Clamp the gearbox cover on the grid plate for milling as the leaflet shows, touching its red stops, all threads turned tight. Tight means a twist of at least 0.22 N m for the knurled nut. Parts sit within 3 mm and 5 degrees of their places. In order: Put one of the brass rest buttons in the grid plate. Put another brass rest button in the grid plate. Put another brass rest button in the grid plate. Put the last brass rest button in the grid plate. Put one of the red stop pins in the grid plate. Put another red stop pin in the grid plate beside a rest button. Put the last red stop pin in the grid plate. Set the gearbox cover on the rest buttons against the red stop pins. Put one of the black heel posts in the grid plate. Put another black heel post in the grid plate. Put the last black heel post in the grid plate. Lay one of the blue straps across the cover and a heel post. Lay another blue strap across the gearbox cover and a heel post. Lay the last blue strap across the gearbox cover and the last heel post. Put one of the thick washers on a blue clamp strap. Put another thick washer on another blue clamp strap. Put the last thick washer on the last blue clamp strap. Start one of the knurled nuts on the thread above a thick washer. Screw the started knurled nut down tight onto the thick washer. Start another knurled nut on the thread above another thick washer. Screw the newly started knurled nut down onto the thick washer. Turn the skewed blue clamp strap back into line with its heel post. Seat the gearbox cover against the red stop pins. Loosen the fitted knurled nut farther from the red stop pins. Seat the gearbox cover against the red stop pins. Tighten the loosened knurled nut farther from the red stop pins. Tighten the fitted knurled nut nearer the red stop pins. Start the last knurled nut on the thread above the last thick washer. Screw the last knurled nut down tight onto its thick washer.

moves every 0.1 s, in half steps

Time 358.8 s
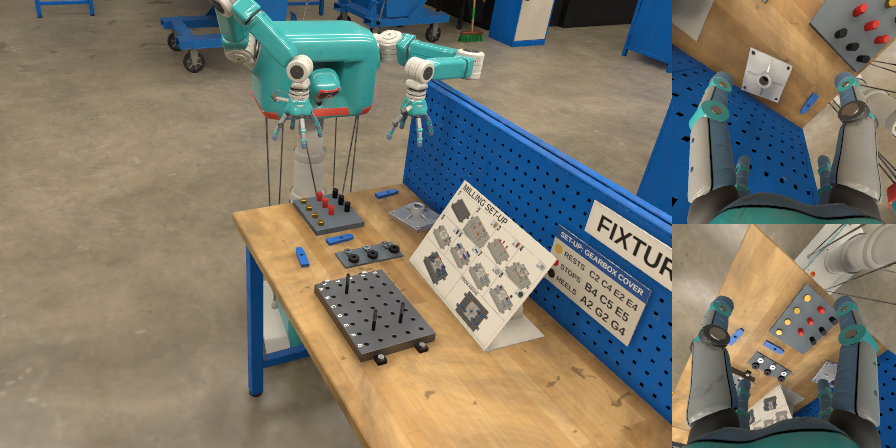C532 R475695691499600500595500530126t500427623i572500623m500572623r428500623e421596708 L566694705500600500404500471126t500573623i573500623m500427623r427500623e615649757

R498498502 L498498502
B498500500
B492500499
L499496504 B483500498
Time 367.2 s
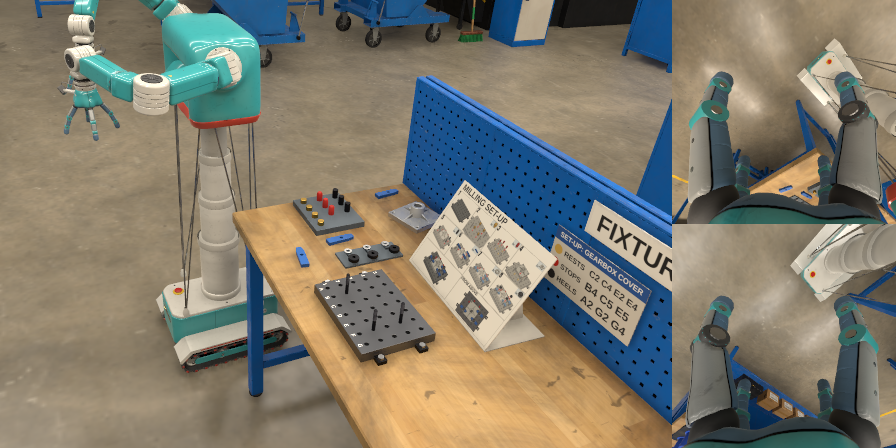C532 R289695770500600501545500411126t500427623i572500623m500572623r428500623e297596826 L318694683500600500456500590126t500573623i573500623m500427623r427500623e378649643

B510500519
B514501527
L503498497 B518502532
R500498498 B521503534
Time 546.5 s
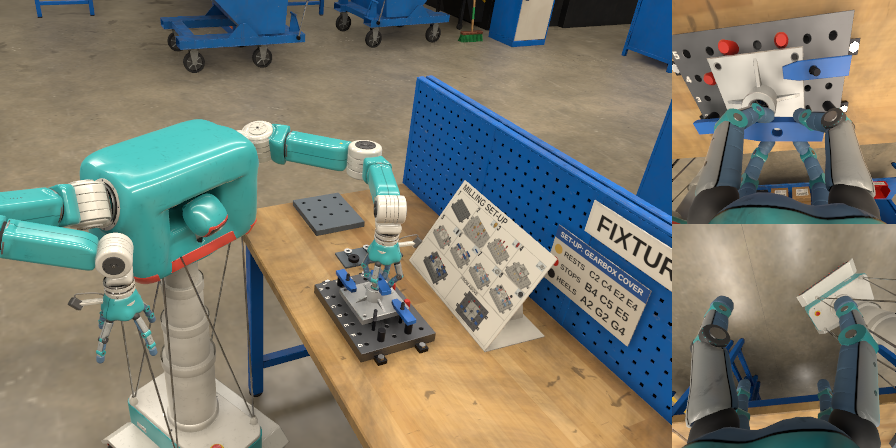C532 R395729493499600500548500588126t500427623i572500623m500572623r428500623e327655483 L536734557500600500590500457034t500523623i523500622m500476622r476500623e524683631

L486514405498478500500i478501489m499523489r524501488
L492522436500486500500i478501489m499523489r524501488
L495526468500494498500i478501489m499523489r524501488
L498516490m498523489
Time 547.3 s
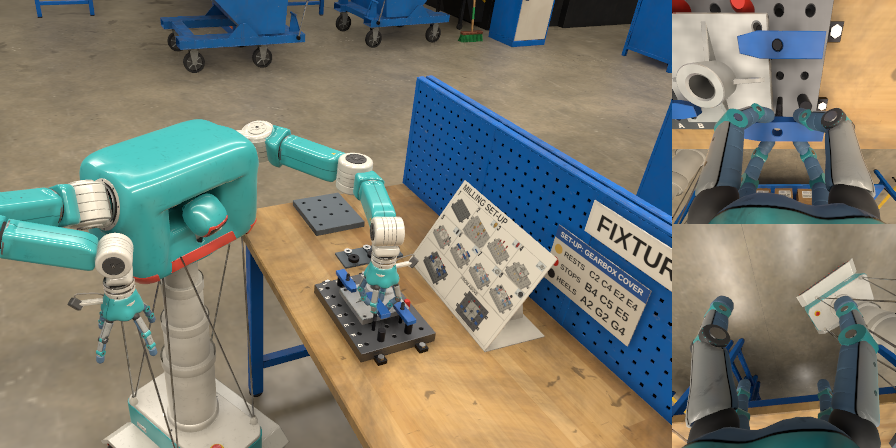C532 R395729493499600500548500588126t500427623i572500623m500572623r428500623e327655483 L534739544500600500594500465034t500523623i523500622m500476622r476500623e517686615

Li478501489m498523489r524501488
Li478501489m498523489r524501488
Li478501489m498523489r524501488
Li478501489m498523489r524501488
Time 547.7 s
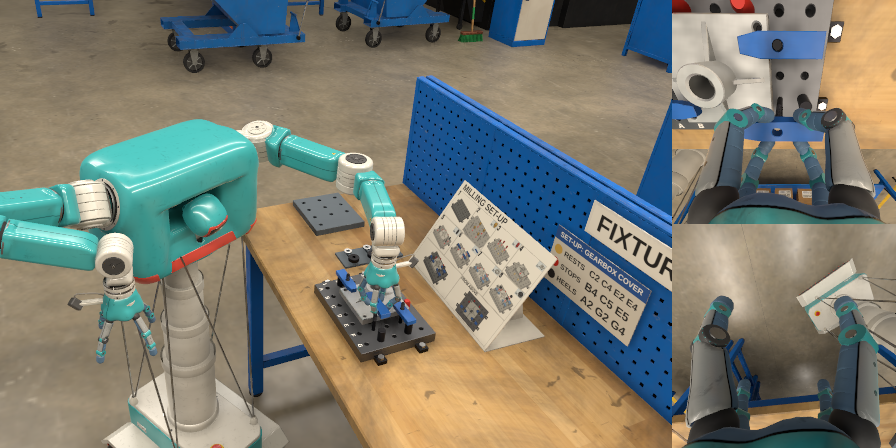C532 R395729493499600500548500588126t500427623i572500623m500572623r428500623e327655483 L534739544500600500594500465034t500523623i523500622m500476622r476500623e517686615

Li478501489m498523489r524501488
L498494502i478501489m498523489r524501488
Li478501489m498523489r524501488
L498500502i478501489m498523489r524501488
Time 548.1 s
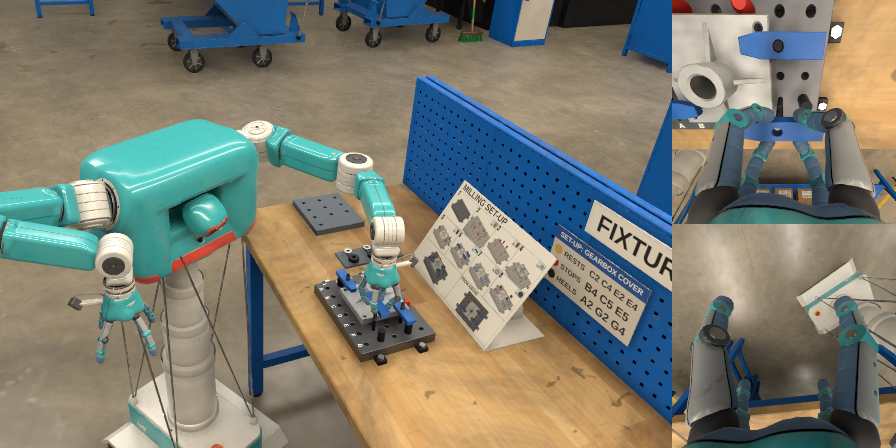C532 R395729493499600500548500588126t500427623i572500623m500572623r428500623e327655483 L534739545500600500594500465034t500523623i523500622m500476622r476500623e517686615

L498508500i478501489m498523489r524501488
L498512498i478501489m498523489r524501488
L498512498i478501489m498523489r524501488
L498512500i478501489m498523489r524501488
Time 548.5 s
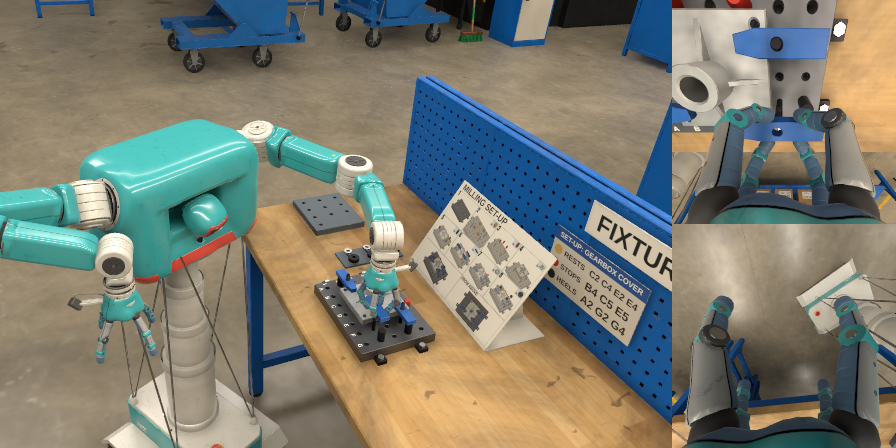C532 R395729493499600500548500588126t500427623i572500623m500572623r428500623e327655483 L534742544500600500594500465034t500523623i523500622m500476622r476500623e516688615

L498512502i478501489m498523489r524501488
L500516502i478501489m498523489r524501488
L498522500i478501489m498523489r524501488
L498524500i478501489m498523489r524501488
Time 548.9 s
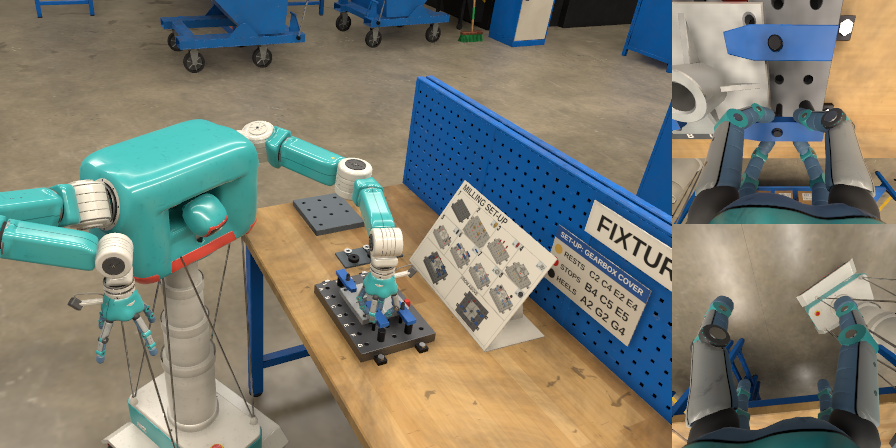C532 R395729493499600500548500588126t500427623i572500623m500572623r428500623e327655483 L534748544500600500594500465034t500523623i523500622m500476622r476500623e516690614

L498520502i478501489m498523489r524501488
L498514502i478501489m498523489r524501488
L498506500i478501489m498523489r524501488
L498500500i478501489m498523489r524501488
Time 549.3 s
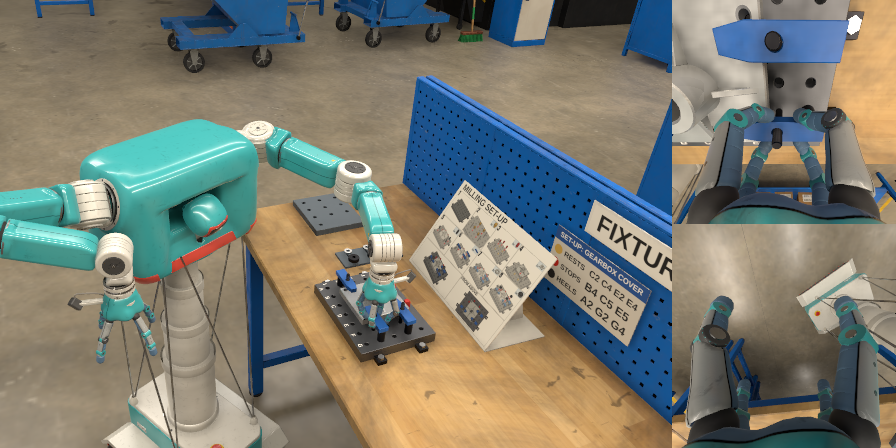C532 R395729493499600500548500588126t500427623i572500623m500572623r428500623e327655483 L534751544500600500594500465034t500523623i523500622m500476622r476500623e516692614

Li478501489m498523489r524501488
Li478501489m498523489r524501488
Li478501489m498523489r524501488
Li478501489m497523489r524501488
L498498500t500491496i488501495m499512495r513501495
Lt500499500i499500500m500501500r501500500
L498496500t500501500i501500500m500499500r499500500
Lt500502500i502500500m500498500r498500500
Lt500503500i503500500m500497500r497500500
Lt500509500i508500500m500492500r492500500
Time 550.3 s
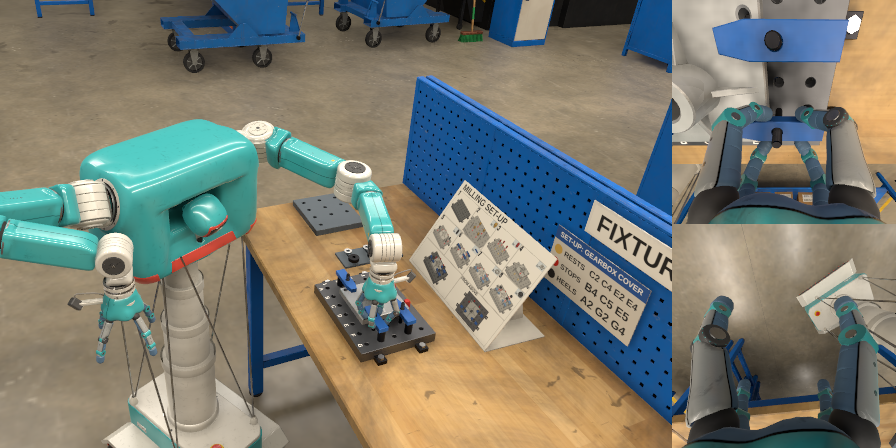C532 R395729493499600500548500588126t500427623i572500623m500572623r428500623e327655483 L534751544500600500594500465040t500526623i526500623m500473623r473500623e516692614

L498496502t500511499i511500500m500489500r489500500
L498494502i509500500m500492500r493500500
L500482502t500503500i504500500m500497500
L500462500
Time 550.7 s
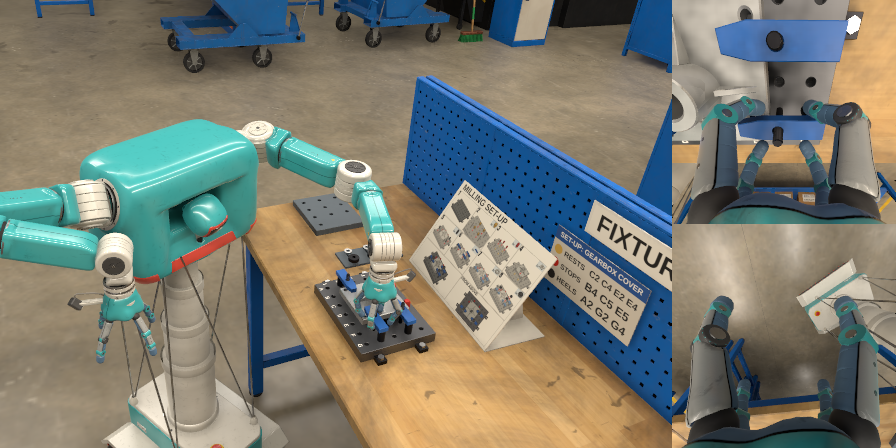C532 R395729493499600500548500588126t500427623i572500623m500572623r428500623e327655483 L534750544500600500594500465059t500536623i536500623m500464623r464500623e516691614

L498448500
L498448502
L500462502
L500480500
